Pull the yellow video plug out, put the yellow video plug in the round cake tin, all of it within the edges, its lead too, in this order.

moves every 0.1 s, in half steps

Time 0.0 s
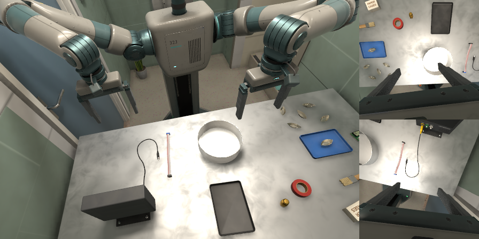C552 R429631360500600500403500475128e362548410 L554628352500600500403500475128e617575408

R501498502 L501498502
B500501496
B500504484
B500509468
B501513452
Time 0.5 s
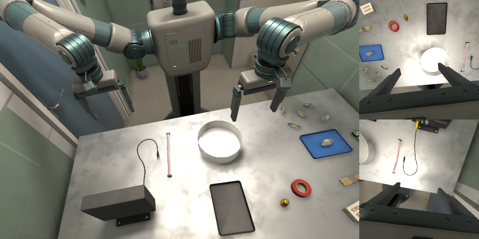C552 R424631364500600500402500481128e360548416 L548628349500600500402500481128e615575403

B501516441
B501518432
B501519427
B501519426
B501518430
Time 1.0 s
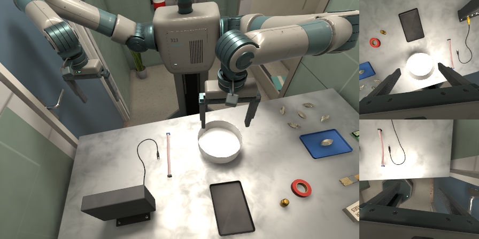C552 R405631386500600500400500506128e357548450 L522628340500600500400500506128e600575376

B501516438
B501514449
B500510463
B500505479
hold
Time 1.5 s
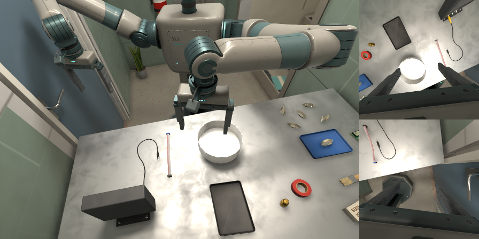C552 R398630399500600500402500520128e359548473 L507628337500600500402500520128e587575360

hold
hold
hold
hold
L492504498498498499460
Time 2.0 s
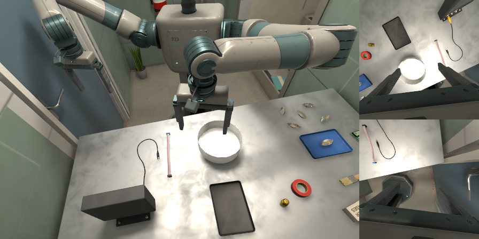C552 R398631399500600500402500520128e359548473 L507628337500600500402500520128e587575360

L475510493496496501460
L447524482491490502460
L421534472485486500460
L401544462481482501461
L387548458479480500500
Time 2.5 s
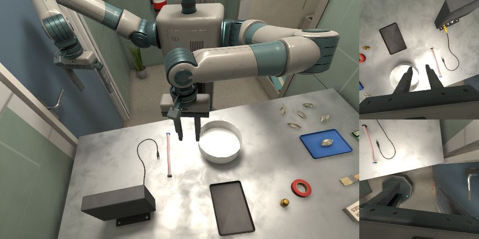C552 R398631399500600500402500520128e359548473 L493634332501600492401502511044e576576357

L381552457477478501500
L379552456477478501500e379514492
L378552456476478503500e374518496
L380552454476478503500e368518503
L380554454476478503500
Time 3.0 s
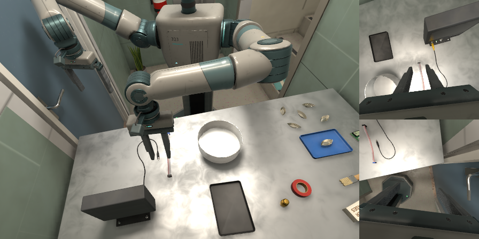C552 R397631399500600500402500520128e359548473 L467646322503597477400502495044e551579356

L384554453476478503500
L405556449479482502500
L428556446483488501500
L460550451
L484538462
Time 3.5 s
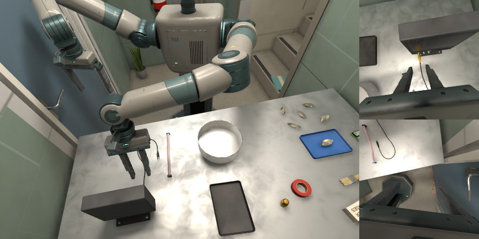C552 R397631399500600500402500520128e359548473 L450658311506594467401501484044e529587358

L499520477
hold
hold
hold
hold
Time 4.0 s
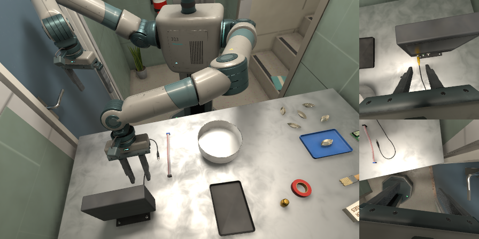C552 R397631399500600500402500520128e359548473 L450659309506594466401500485044e528589358

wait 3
L505496504
hold
L505496504
hold
hold
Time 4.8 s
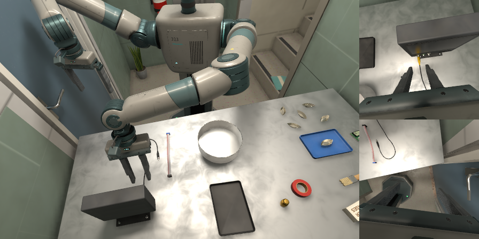C552 R398631399500600500402500520128e359548473 L450659309505594466401500485044e528589357

L503504497500498500495
L503512488500498500490
L505528476
L506538466499500502495
L506544464
